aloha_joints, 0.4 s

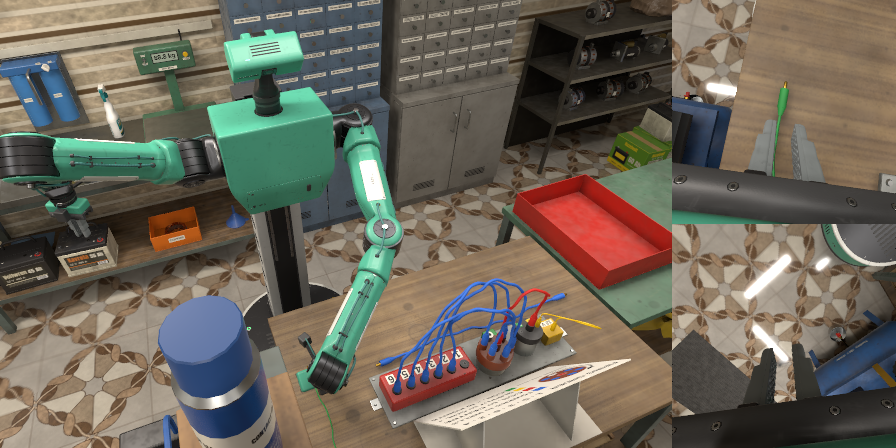R joints 136 45 77 127 76 55 40, -38 -619 239, 1 0 -100, 50 87 1, 17. L joints 72 -8 -94 38 103 -96 47, 597 -81 65, -51 -1 -86, -2 100 0, 17. Torso joints 703. Base. Camera 1214 -220 1128, -72 25 -65, 35 93 -3
[1.263, -0.136, -1.639, 0.667, 1.794, -1.673, 0.820, 0.15, 2.379, 0.785, 1.351, 2.208, 1.318, 0.955, 0.690, 0.16, 0.703, 0.000, 0.000, 0.000]

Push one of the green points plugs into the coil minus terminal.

[1.254, -0.149, -1.641, 0.649, 1.785, -1.661, 0.819, 0.15, 2.379, 0.784, 1.352, 2.207, 1.318, 0.955, 0.691, 0.16, 0.703, 0.000, 0.000, 0.000]
